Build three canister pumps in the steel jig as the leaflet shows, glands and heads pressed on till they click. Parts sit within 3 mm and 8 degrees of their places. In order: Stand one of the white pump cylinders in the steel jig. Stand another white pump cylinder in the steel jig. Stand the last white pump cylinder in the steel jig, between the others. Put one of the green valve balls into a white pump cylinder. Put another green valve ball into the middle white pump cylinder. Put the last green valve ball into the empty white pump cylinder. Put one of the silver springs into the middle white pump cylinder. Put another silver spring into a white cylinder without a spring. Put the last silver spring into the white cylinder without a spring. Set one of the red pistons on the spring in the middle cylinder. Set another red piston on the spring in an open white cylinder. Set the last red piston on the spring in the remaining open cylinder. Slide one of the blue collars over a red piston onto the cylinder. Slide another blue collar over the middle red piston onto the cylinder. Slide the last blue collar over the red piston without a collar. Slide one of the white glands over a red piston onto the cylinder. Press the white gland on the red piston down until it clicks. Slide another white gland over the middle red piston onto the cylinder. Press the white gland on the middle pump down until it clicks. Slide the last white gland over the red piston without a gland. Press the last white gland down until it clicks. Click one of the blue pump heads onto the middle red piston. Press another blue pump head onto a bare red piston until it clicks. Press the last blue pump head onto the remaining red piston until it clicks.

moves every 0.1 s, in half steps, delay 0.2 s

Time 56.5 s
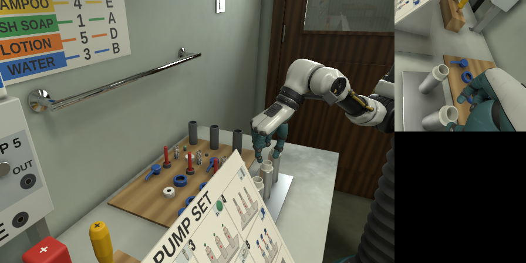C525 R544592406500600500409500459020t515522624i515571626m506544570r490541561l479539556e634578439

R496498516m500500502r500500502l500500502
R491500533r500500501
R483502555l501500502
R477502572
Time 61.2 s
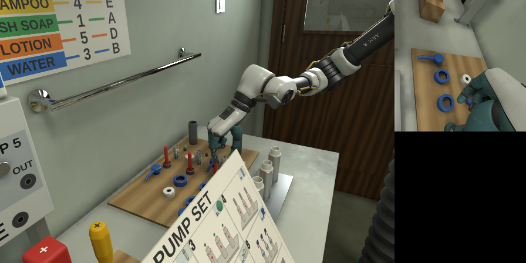C525 R515598420500600500408500461020t515522624i515571626m506543574r490540566l479539559e605557473

R448522598501520502500
R449522596500520500500
R449522596500520500500
R449522596500520500500
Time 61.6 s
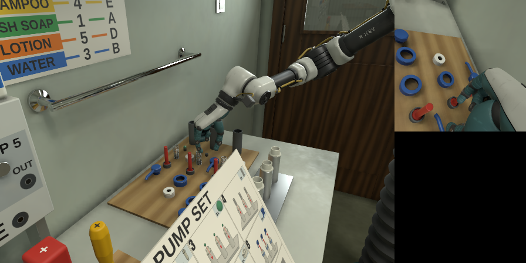C525 R505603440500600500404500474020t515522624i515571626m506543574r490540566l479539559e602548481

R450524599501520502500
R450526599501520502500
R451528595501520502500
R457528580502518500500
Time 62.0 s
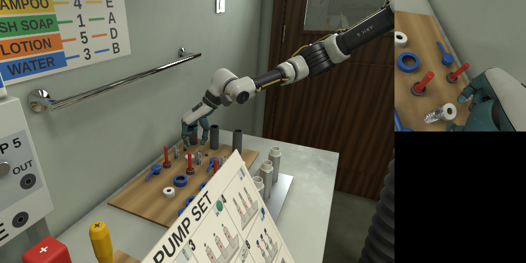C525 R494608459500600500401500487020t515522624i515571626m506543574r490540566l479539559e597546479

R468526562502516500500
R482520537502512500500
R494512517502508500500
R499506504
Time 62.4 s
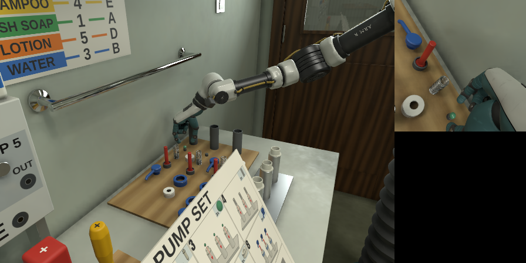C525 R486614475500600500400500499020t515522624i515571626m506543574r490540566l479539559e590547470

hold
hold
hold
hold
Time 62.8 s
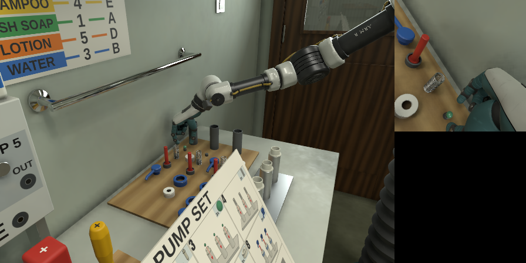C525 R485616476500600500400500501020t515522624i515571626m506543574r490540566l479539559e587547467

hold
R505494497
R507492496
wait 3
R502504500t500505500i500495500
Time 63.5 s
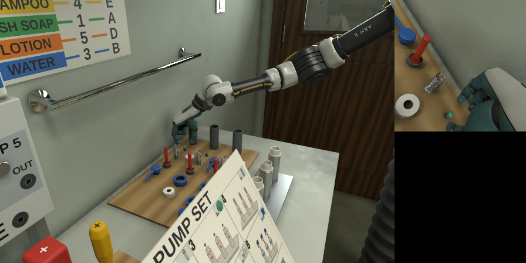C525 R486616476500600500400500501020t515522624i515571626m506543574r490540566l479539559e588548467

R502512500498502500500
R502516499t500505500i500494500
R502514499t500504500i500494500
R502510499t500504500i500494500
